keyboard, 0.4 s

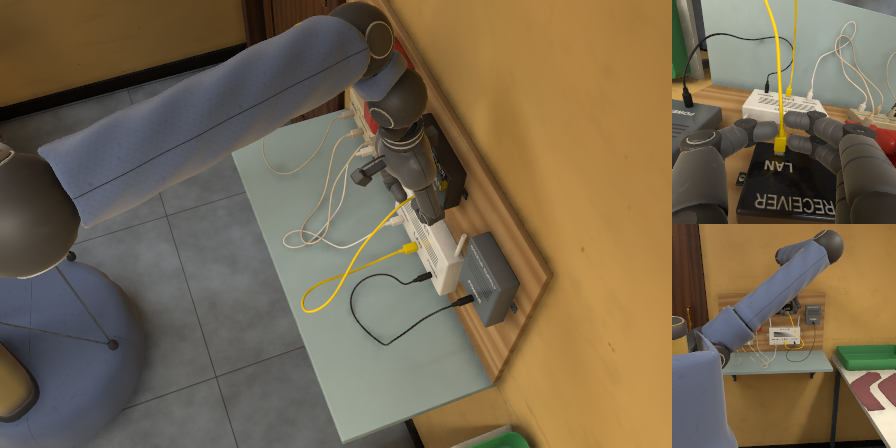R 119 968 656, 16 98 9, -47 0 88, 8, tips 0 -19 159, 15 8 161, -15 15 160. Base. Camera 1238, 0 85 53, 100 0 0

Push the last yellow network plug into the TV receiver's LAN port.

> d6 r1 w2 x8 thumb 0 16 -9 index 0 -9 -7 middle 0 -12 -6
